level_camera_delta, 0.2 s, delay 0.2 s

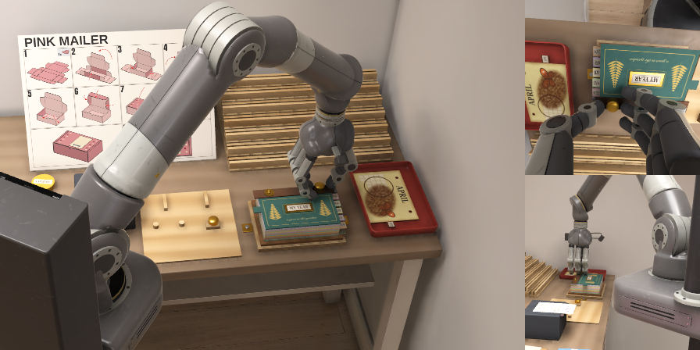R 205 1279 1369, 0 100 0, -98 0 -18, 27, tips 0 -26 176, 30 24 178, 0 24 178, -30 24 178. Base. Camera 1363, 4 68 73, 100 -6 0

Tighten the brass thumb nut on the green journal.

R500500500500500500490t500505500i500495500m500495500r500496500 B500500500
